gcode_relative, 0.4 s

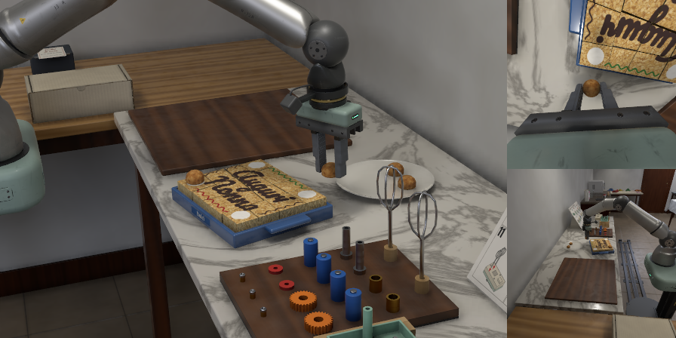R 620 -322 877, 4 2 -100, -49 87 0, 33. Base. Camera 112 -1574 1441, 26 89 -38, 95 -30 -5

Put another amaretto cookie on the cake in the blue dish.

G91 G1 X-89.1 Y-23.0 Z3.5 A0.0 B-0.3 C6.7 S31.8
